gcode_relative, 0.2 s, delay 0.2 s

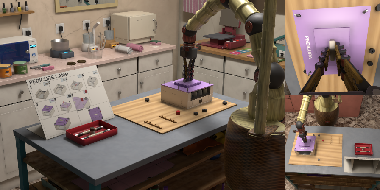R 643 -275 158, 2 -2 -100, -99 14 -2, 16. Base. Camera -692 1732 844, 61 -73 -31, -77 -64 0

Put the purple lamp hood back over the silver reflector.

G91 G1 X3.1 Y0.2 Z0.1 A-0.1 B-0.3 C4.1 S0.0
